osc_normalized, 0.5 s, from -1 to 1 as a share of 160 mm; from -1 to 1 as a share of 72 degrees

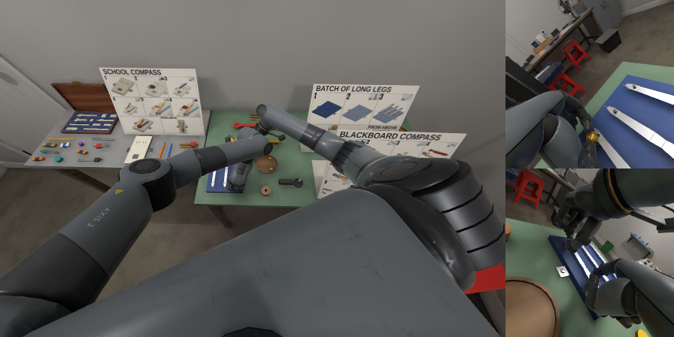R 515 -180 20, -2 15 -99, -12 98 15, 0, tips 35 77 94, 30 110 121, 6 40 65, -13 37 60. L 401 -83 23, 0 0 -100, 72 -69 0, 3, tips 17 -31 107, 25 -58 109, 6 -43 69, -13 -41 61. Base. Head -24 61. Camera 109 -26 696, 44 -19 -88, -40 -92 0

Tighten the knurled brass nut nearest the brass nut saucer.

[0.000, 0.000, 0.000, 0.000, 0.000, 0.000, 0.99, 0.000, 0.000, 0.000, 0.000, -0.006, -0.002, 0.000, 0.000, 0.000, 0.000, 0.000, 0.000, 0.015, -0.015, 0.000, 0.000, -0.003, 0.530, 1.00, 0.003, -0.018, -0.007, -0.007, 0.017, -0.005, 0.000, -0.008, -0.013, -0.001, -0.006, -0.011, 0.000, 0.000, 0.000, 0.000, 0.000]
